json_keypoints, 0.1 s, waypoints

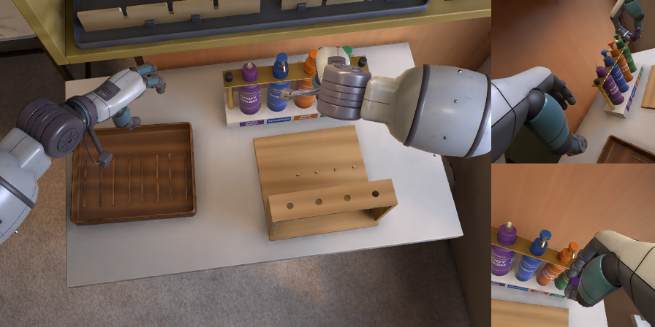R 750 -157 251, 2 -4 -100, 96 -27 3, 13, tips 21 42 153, 30 74 155, 6 77 155. L 756 235 268, 23 -21 -95, -71 63 -31, 67, tips 22 -14 153, 30 -102 155, 6 -102 154. Base. Camera 263 77 1195, 33 -4 -94, -13 -99 0
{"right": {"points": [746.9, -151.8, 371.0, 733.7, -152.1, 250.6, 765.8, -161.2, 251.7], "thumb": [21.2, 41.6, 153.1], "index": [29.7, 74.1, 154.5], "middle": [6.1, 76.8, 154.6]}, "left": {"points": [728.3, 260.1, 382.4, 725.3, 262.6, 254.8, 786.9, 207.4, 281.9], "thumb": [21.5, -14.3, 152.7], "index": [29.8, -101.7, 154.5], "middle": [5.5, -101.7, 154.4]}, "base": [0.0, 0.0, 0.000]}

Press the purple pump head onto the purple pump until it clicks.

{"right": {"points": [769.4, -106.6, 399.3, 762.4, -108.9, 279.1, 782.9, -113.2, 279.8], "thumb": [24.3, 67.5, 143.5], "index": [28.9, 57.8, 148.5], "middle": [5.8, 65.5, 149.9]}, "left": {"points": [728.3, 260.2, 382.3, 725.0, 262.5, 254.7, 786.7, 207.5, 281.8], "thumb": [21.5, -13.9, 152.8], "index": [29.7, -102.3, 154.3], "middle": [5.6, -101.5, 154.3]}, "base": [0.1, -0.2, 0.001]}
